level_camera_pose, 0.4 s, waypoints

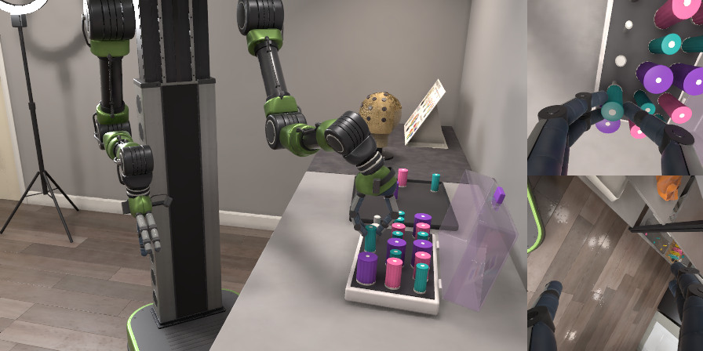R -301 604 1153, 21 87 -45, 37 -49 -79, 126, tips 0 -75 146, 12 74 147, -12 74 147. L 251 490 1038, 0 100 0, 98 0 -18, 17, tips 0 17 145, 12 -17 147, -12 -18 146. Base. Camera 636, 0 33 94, 100 0 0
R425651538521587455537451421126t500500500i500500500m500500500 L563622509500600500598500482017t500500500i500500500m500500500 B500500500

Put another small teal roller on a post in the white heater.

L563631509497600498598503482002t500488496i500510496m500511496
